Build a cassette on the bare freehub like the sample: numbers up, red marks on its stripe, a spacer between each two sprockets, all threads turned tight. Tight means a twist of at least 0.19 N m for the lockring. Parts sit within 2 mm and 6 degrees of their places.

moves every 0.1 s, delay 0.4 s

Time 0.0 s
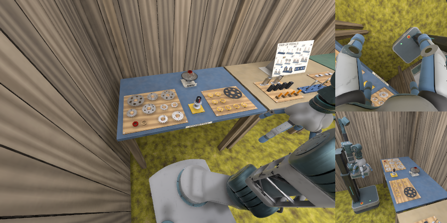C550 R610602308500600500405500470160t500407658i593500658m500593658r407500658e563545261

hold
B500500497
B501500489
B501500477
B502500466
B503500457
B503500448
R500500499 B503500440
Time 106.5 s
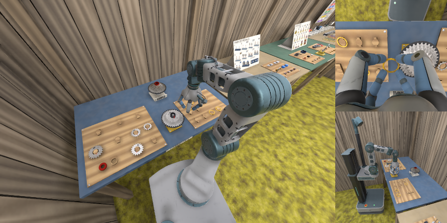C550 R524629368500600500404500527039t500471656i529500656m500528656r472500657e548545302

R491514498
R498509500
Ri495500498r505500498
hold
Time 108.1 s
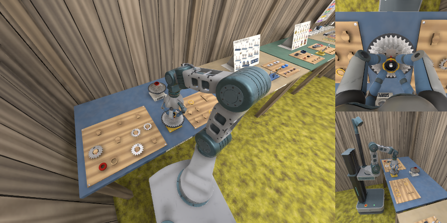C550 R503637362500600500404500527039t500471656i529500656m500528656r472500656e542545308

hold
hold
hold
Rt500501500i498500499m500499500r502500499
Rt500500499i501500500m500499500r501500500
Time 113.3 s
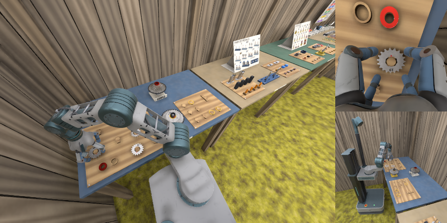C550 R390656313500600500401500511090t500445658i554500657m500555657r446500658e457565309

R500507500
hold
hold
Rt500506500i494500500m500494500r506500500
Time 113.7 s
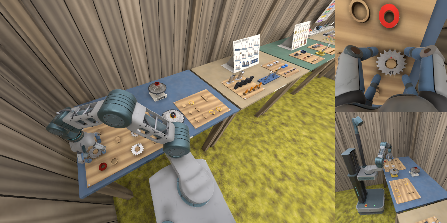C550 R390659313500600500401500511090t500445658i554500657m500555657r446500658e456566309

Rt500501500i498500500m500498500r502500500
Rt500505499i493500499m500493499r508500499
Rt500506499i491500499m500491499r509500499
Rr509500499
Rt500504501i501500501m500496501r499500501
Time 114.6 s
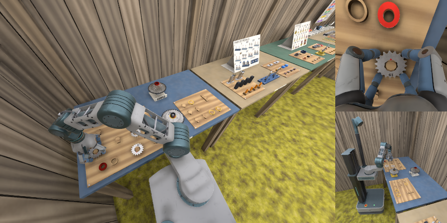C550 R390661313500600500401500511076t500452658i548500657m500547657r452500658e456566309

R501484500r507500499
R502473500
R504465502
R515465507
R529469513500501500500
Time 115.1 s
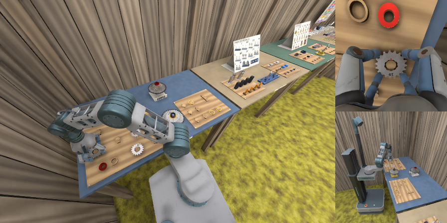C550 R390659313500600500401500511075t500452657i547500657m500546657r454500657e456566309

R540475518500502500500
R545479520500502500500
R547483520500502499500
R549486521500502499500
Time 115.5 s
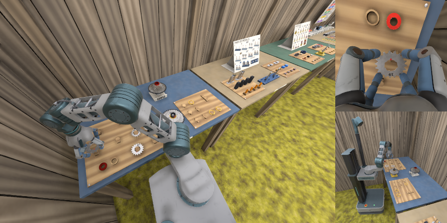C550 R395645315500600500401500511075t500452657i547500657m500546657r453500657e462561309

R549488522499502499500
R549490522499502499500
R549491522500503499500
R550492521
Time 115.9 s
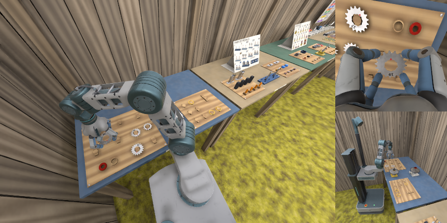C550 R414637323499600501401499514075t500452657i547500657m500546657r453500657e481552313

R550492522500502499500
R550493522500502499500
R549495522500502499500
R549496522500502500500
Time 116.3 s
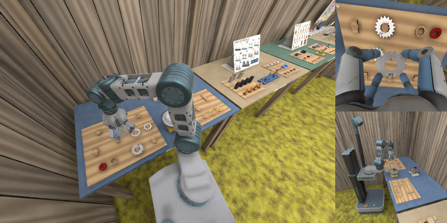C550 R435632332499600500402499518075t500452657i547500657m500546657r453500657e500548315

R549496522500503500500
R550497522
R550498522500502499500
R549499522500502499500
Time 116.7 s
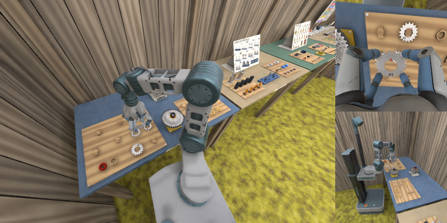C550 R457630342499600500402499520075t500452657i547500657m500546657r453500657e519546314

R549501521500502499500e524501493
R549504521500503499500
R545507520
R536510516
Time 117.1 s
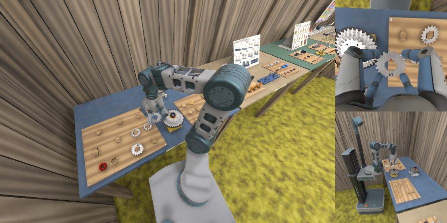C550 R479629352499600500403499523075t500452657i547500657m500546657r453500657e533545310

R522512510501501500500
R510512504
R502508501500501499500
hold
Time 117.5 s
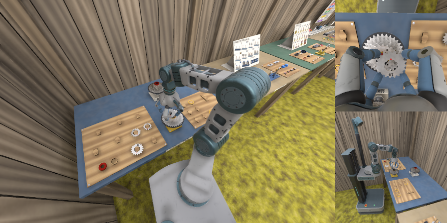C550 R497630359500600500403500526075t500452657i547500657m500546657r453500657e542545307

hold
hold
R499501500
R499503501
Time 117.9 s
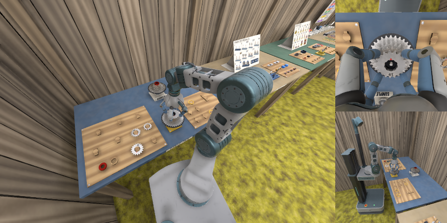C550 R503635362500600500404500527075t500452657i547500657m500546657r453500657e543545307

R500503501
R501503500
hold
hold
hold
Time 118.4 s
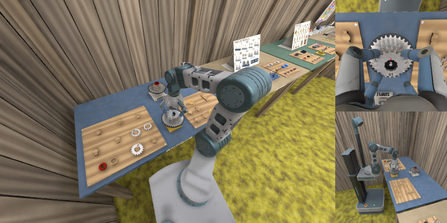C550 R503636362500600500404500527075t500452657i547500657m500546657r453500657e542545308

R500505500
R500509500
R500507500
hold
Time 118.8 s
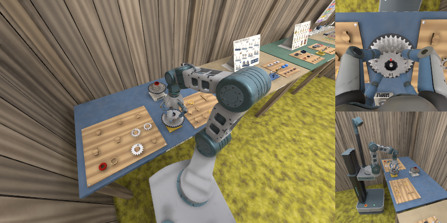C550 R503637362500600500404500527075t500452657i547500657m500546657r453500657e542545308

hold
hold
Rt500503500i495500499m500495499r506500499
Rt500501500i498500500m500498500r502500500
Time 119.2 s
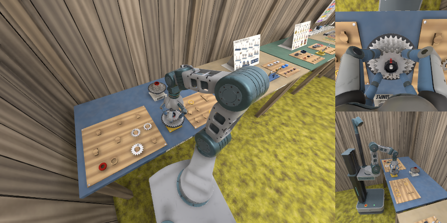C550 R503639362500600500404500527075t500452657i547500657m500546657r453500657e542545309

Rt500499500i501500500m500501500r499500500
Rt500497500i503500500m500503500r497500500
Rt500495500i505500500m500505500r495500500
Rt500494500i507500500m500508500r493500500
Ri505500500m500506500
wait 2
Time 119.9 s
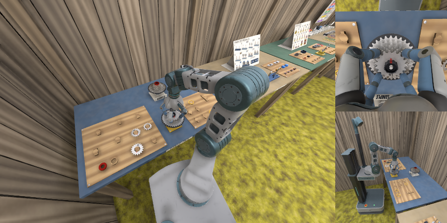C550 R503639362500600500404500527078t500451657i549500657m500548657r452500658e542545309

hold
R500493500t500506500i494500500m500494500r506500500
R501485502t500512500i488500500m500488500r512500500
R506478508t500512500i488500500m500488500r512500500
R512476516t500512500i488500500m500488500r512500500
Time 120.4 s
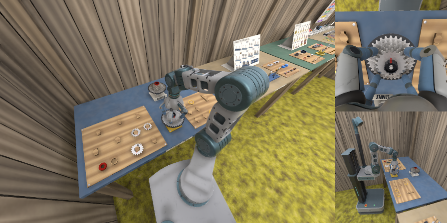C550 R503639362500600500404500527090t500445657i554500657m500554657r445500658e542545309

R520482527t500503500i495500499m500494499r506500499
R527490536t500513496i479500493m500479493r522500493
R531498540t500503499i495500499m500494499r506500499
R532505541t500514496i481500494m500480493r520500493
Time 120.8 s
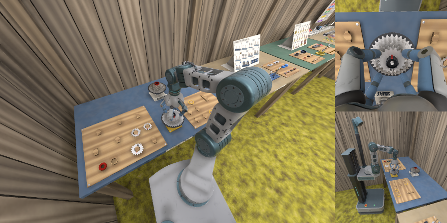C550 R504633364500600500404500528071t500455657i546500657m500546658r454500658e543545307

R532510541t500496502i506500503m500506503r494500503
R531514541t500505500i492500499m500493499r507500499
R530518540t500493503i510500504m500511504r488500504
R529521539
